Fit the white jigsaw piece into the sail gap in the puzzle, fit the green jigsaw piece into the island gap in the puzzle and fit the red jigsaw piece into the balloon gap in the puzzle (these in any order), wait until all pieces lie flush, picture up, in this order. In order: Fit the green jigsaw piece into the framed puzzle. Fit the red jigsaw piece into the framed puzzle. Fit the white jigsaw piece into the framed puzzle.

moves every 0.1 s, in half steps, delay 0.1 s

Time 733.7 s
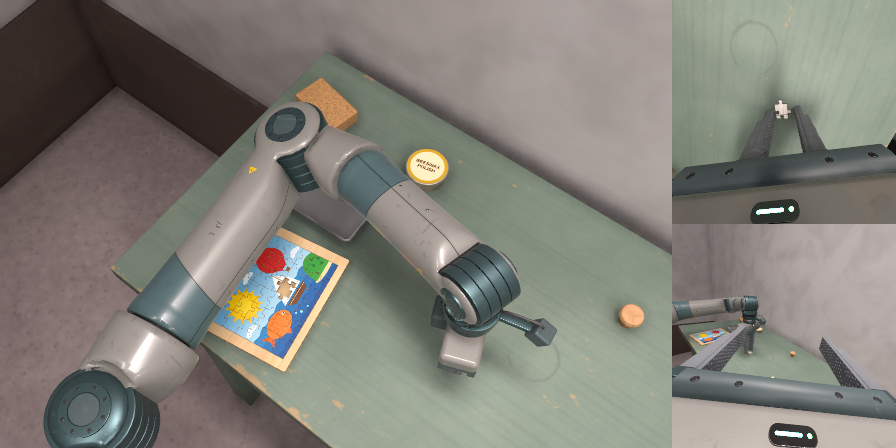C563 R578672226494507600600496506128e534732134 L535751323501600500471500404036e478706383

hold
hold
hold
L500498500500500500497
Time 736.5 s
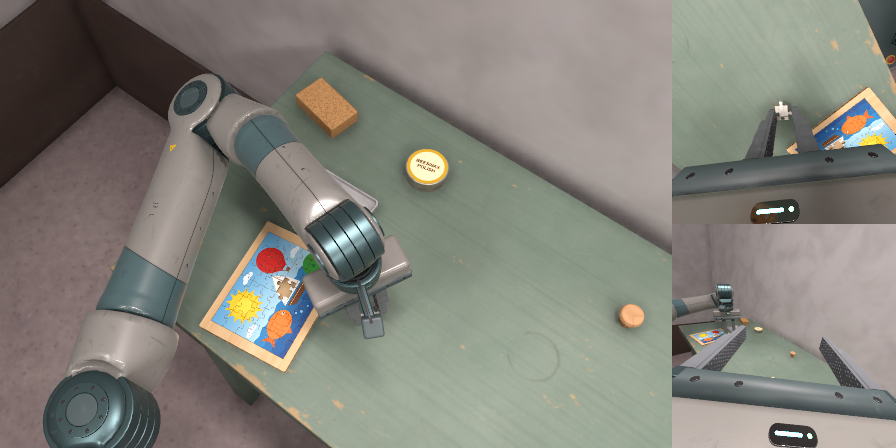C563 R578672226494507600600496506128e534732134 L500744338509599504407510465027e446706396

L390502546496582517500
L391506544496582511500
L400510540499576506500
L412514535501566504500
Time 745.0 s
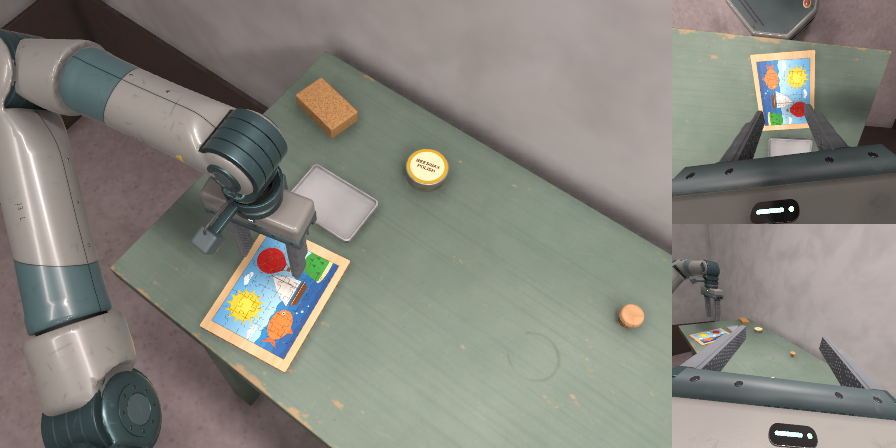C563 R578672226494507600600496506128e534732133 L469722348500600500409500541070e394667386

hold
hold
hold
hold
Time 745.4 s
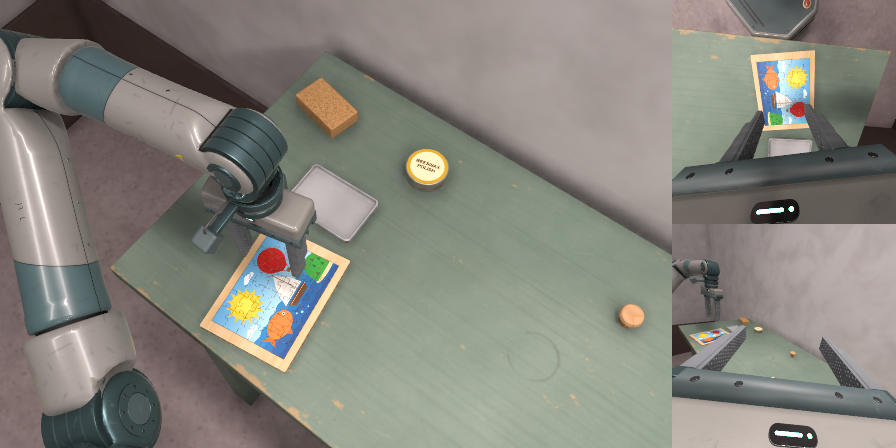C563 R578672226494507600600496506128e534732133 L469722349500600500409500541070e394667386

hold
hold
hold
hold
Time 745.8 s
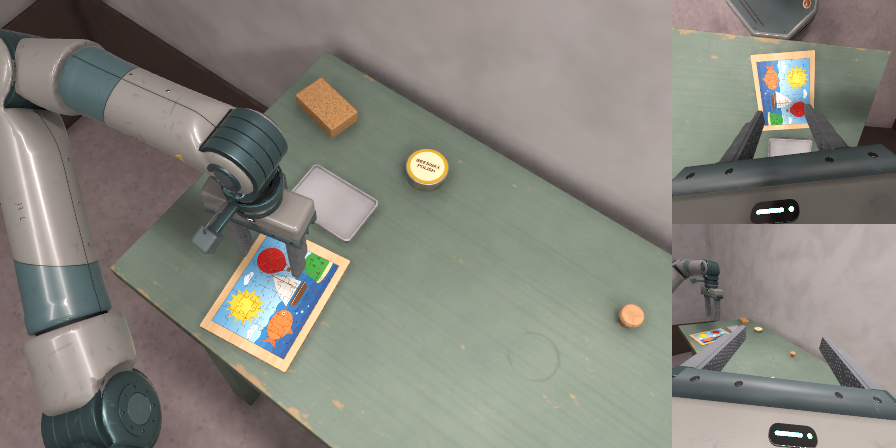C563 R578672226494507600600496506128e534732133 L469722349500600500409500541070e394667386

hold
hold
hold
hold
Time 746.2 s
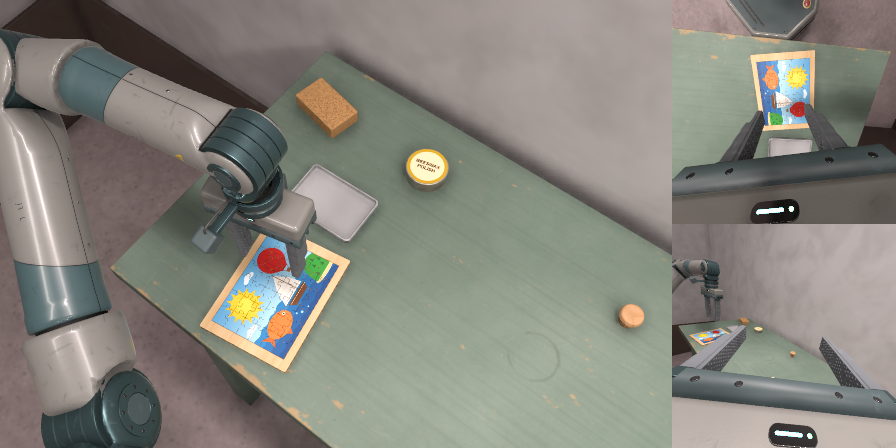C563 R578672226494507600600496506128e534732133 L469722349500600500409500541070e394667386

hold
hold
hold
hold
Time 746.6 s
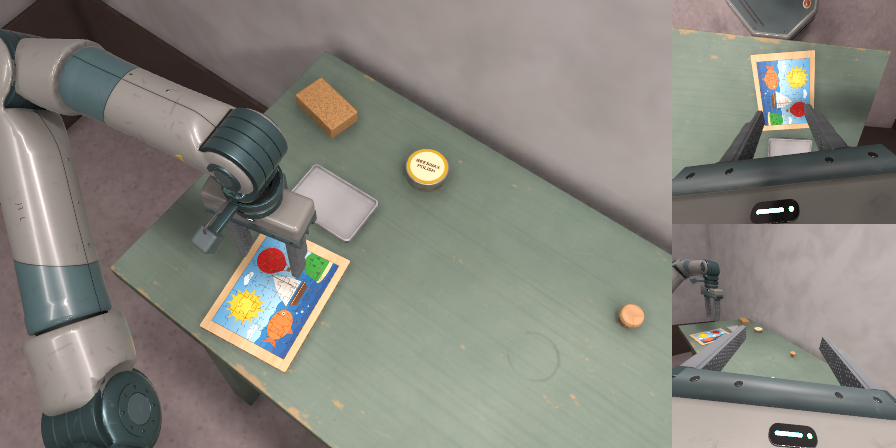C563 R578672226494507600600496506128e534732133 L469722349500600500409500541070e394667386

done
